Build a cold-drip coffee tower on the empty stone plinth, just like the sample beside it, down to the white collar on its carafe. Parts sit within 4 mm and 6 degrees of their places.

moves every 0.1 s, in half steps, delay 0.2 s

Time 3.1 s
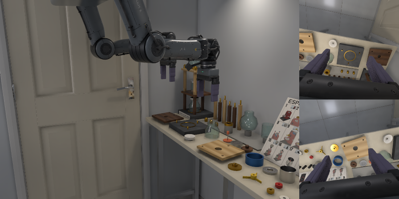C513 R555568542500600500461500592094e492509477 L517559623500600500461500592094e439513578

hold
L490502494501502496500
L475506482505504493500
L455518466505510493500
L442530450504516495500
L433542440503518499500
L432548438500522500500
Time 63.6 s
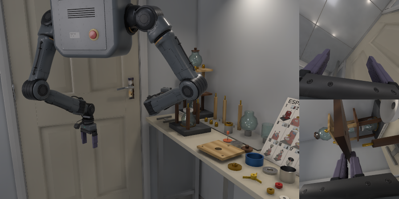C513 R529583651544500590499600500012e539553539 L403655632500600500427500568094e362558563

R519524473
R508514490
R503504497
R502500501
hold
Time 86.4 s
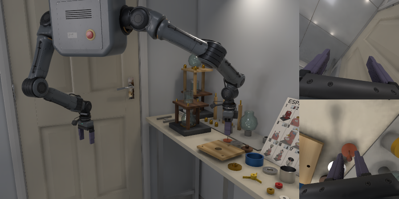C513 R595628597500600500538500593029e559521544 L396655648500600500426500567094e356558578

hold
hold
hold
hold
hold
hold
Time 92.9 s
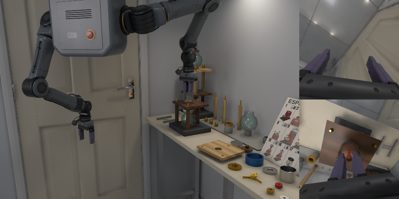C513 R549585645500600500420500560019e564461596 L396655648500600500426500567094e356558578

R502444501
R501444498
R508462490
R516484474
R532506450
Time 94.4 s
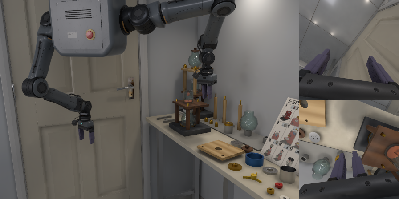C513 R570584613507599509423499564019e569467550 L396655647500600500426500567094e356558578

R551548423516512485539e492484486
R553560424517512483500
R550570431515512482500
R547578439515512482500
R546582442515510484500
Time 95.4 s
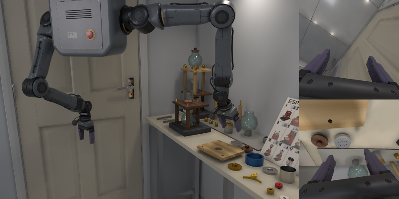C513 R596618580537588529437500578075e567483539 L396655648500600500426500567094e356557578

hold
R500500500
hold
R502502501
R507514505
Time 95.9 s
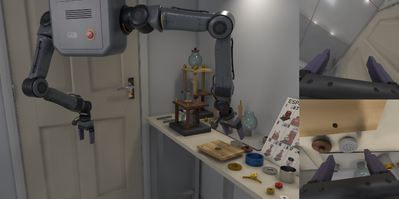C513 R599624579540587531439500579075e566491537 L396655648500600500426500567094e356557578

R513528511
R517536513
R517536513
R515532512
R511526511
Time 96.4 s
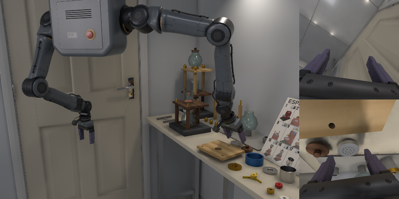C513 R602631581540587531439500579075e565497536 L396655648500600500426500567094e356557578

R507514505
hold
hold
R500500500500500500460
R498500499500500500460
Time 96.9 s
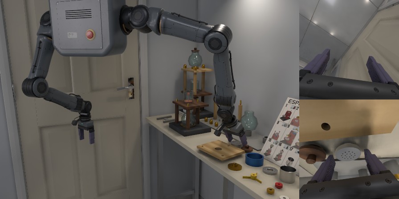C513 R604635582540587531439500579075e563504535 L396655648500600500426500567094e356557578

R500500500500500500460
R500500500
hold
R500500500500500500460
R500500500500500500490
R500500500500500500490
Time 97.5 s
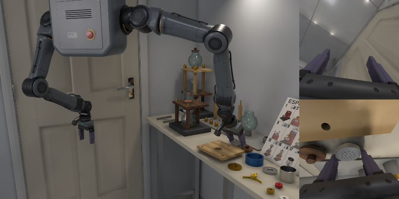C513 R604635582540587531439500579058e563504535 L396655648500600500426500567094e356557578

R500500500500500500490
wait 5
R499482502
R495462507500498500500
R483444523500494500500
R468436539500492500500
R458428553500490500500
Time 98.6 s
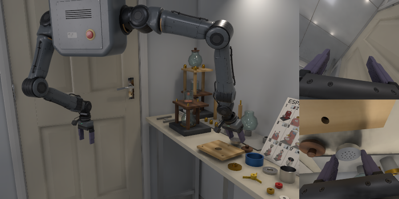C513 R603629584539587531438500578057e564500536 L396655648500600500426500567094e356557578

R452424559500486500500
R450424562500484500500
R449426562499484502500
R449426562499484502500
R450424562502482501500
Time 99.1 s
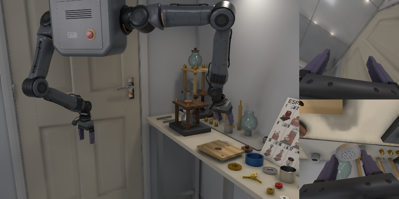C513 R590609599536587535429501570057e568482540 L396655648500600500426500567094e356557578

R449424560502482501500
R449424560500482500500
R449424560500482500500
R449424560500482500500e494456510
R449428562500484500500
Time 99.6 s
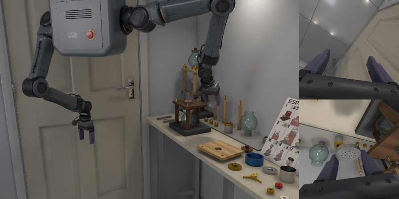C513 R576588615529587541418500558057e567467543 L396655648500600500426500567094e356557578

R445438567499484502500
R441456572499484502500
R440472573500486500500
R450484562500490500500
R465494547500494500500e494670487
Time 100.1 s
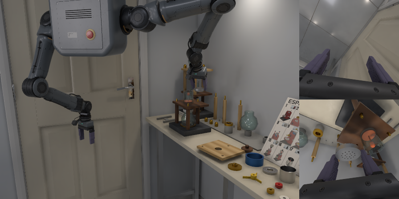C513 R561572634522587545410500544057e567465544 L396655648500600500426500567094e356557578

R472500541500496500500e485660507
R470504540501496498500
R475512531501496498500
R484516520500496500500
R495510509
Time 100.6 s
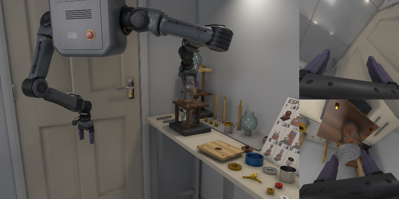C513 R551571646519586547408500539057e566505544 L396655648500600500426500567094e355558578

hold
R500500500
hold
R500502500
R500506500
R500508500
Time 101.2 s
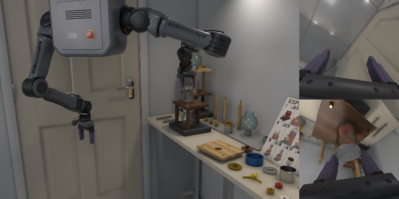C513 R550573648519587547407500538057e565511547 L396655648500600500426500567094e355558578

R500510500
R501510498
R500510500
R500510500
R500510500
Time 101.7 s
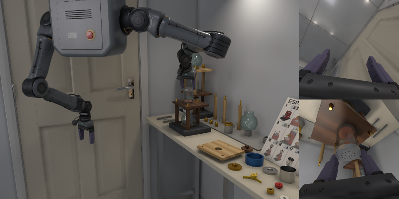C513 R550576648519587547407500538057e564511546 L396655648500600500426500567094e355558578

R500508500
hold
hold
R498502499
R498502499500500500514
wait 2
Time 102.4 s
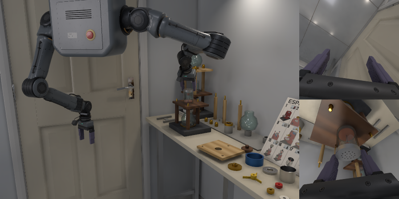C513 R550578648519586546407500538057e564512546 L396655648500600500426500567094e355558578

hold
R500502500
hold
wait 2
R497484492
R492466482
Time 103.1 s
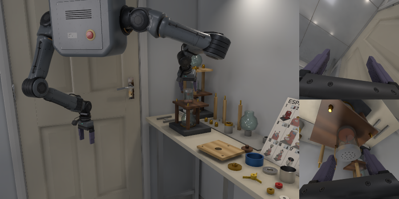C513 R550578648519587546407500538071e564512546 L396655648500600500426500567094e355558578

R492458476
R494460476
R505470487
R522484498497500501500
R548496510
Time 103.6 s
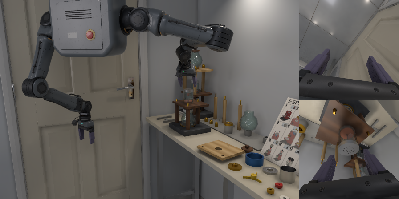C513 R548570643519586547407500538071e566503544 L396655647500600500426500567094e356558578

R570506518495500502500
R583514523492500503500
R590520528492500503461
R592524529493500502500
R592524529493500502500
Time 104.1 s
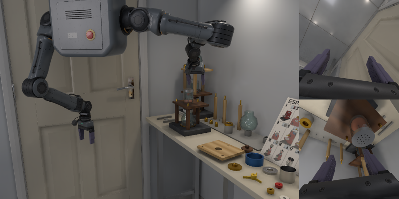C513 R563569646517589543407500538071e567502544 L396655647500600500426500567094e356558578

R592526529493500502500
R589530532493500502500
R586538533493502502500
R583544536496502500500
R573552534
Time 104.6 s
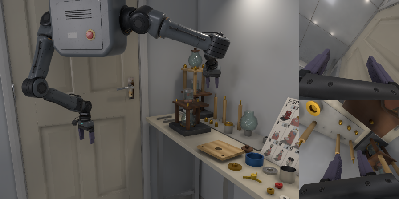C513 R588576654514592537407500537033e566513556 L396655648500600500426500567094e355558578

R561556532498500499500
R540548524
R521534517
R510520508
hold
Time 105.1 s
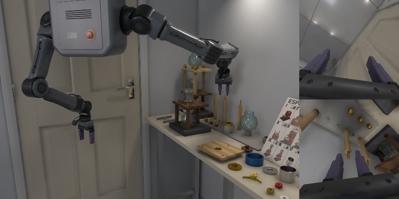C513 R605590663513593535407499537032e563520574 L396655648500600500426500567094e355558578

hold
hold
R504518506
R506538513
R504548517
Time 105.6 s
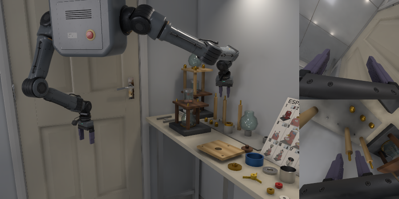C513 R607593664514593535407500538032e563521575 L396655648500600500426500567094e355558578

R508546518
R507540515
R506532513
R504518506
R501506503
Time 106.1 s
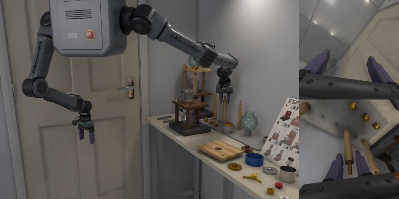C513 R609605668514593535407500538032e560524583 L396655648500600500426500567094e355558578

hold
R498500499500500500468
hold
hold
hold
hold
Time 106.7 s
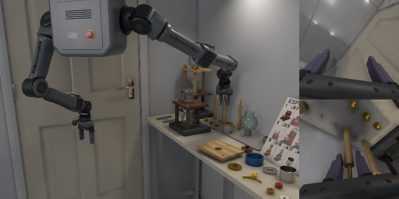C513 R609606669514593535407500538027e559525585 L396655648500600500426500567094e355558578

hold
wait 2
R502482501
R500462500
R493446497500498500500
R479438492500496500500
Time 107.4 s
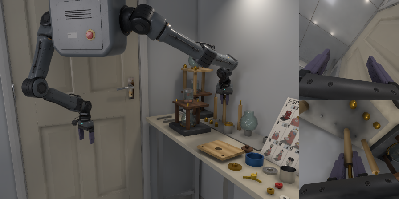C513 R609603669514593535407500538021e559524584 L395655648500600500426500567094e356558578

R459428484500492500500
R441424480500488500500
R432426476499486502500
R426428474499486502500e516470453
R423432473500486500500e521452450
